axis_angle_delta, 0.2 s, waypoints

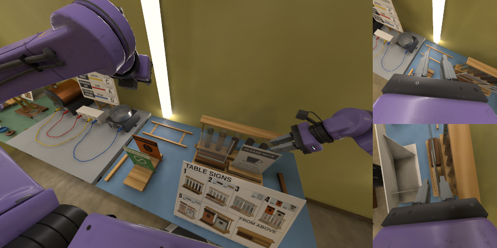R 468 -276 1053, 8 55 -83, 99 -13 1, 26. L 453 225 1289, 71 23 -67, 19 -97 -13, 30. Base. Camera 128 16 1475, 67 14 -73, 20 -98 0

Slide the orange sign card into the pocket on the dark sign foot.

right position: 0.0 0.0 0.0; rotation: -0.42 0.66 0.62 0.1
left position: 0.0 1.3 -4.2; rotation: -0.44 0.35 0.83 12.7
base: 0.0 0.0 0.0
